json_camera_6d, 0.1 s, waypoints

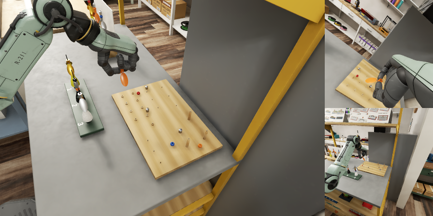R -123 -110 634, 1 68 74, 89 -35 30, 0, tips 22 42 128, 25 67 131, 8 54 76, -13 51 67. Base. Camera 570, 6 -70 -72
{"arm": {"position": [-0.123, -0.110, 0.634], "rotation": [-0.461, -0.650, 0.604, 0.887, -0.347, 0.304], "gripper": 0.000, "thumb": [0.022, 0.042, 0.128], "index": [0.025, 0.067, 0.131], "middle": [0.008, 0.054, 0.076], "ring": [-0.013, 0.051, 0.067]}, "base": [0.000, 0.000, 0.000]}

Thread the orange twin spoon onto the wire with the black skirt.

{"arm": {"position": [-0.196, -0.130, 0.630], "rotation": [-0.464, -0.656, 0.595, 0.886, -0.340, 0.316], "gripper": 0.000, "thumb": [0.023, 0.047, 0.126], "index": [0.025, 0.062, 0.128], "middle": [0.008, 0.053, 0.076], "ring": [-0.013, 0.050, 0.069]}, "base": [0.000, 0.000, -0.001]}
